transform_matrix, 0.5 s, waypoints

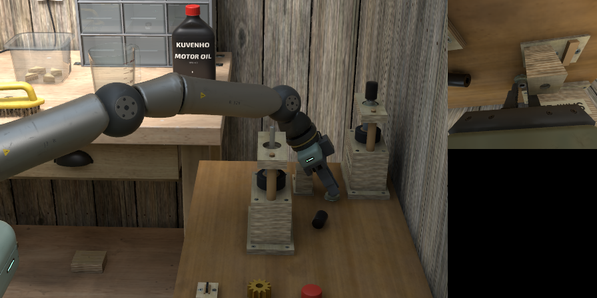R 761 406 27, 51 -3 -86, 5 100 0, 18. Camera 578 -954 748, -4 91 -42, 100 4 -1
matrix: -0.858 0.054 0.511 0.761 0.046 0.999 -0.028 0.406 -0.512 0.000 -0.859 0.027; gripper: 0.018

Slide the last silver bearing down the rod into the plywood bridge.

matrix: -0.859 0.053 0.510 0.747 0.045 0.999 -0.028 0.391 -0.510 -0.001 -0.860 0.106; gripper: 0.008
